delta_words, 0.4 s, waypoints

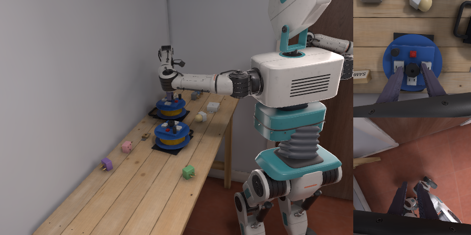R 636 635 1497, 0 100 0, 70 0 -72, 25. L -80 672 1527, 0 100 0, -21 0 -98, 45. Base. Camera 794, -3 47 88, 100 7 0

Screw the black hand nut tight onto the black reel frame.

R right 0 tipaway 0 L near 1 ccw 48 B500500500
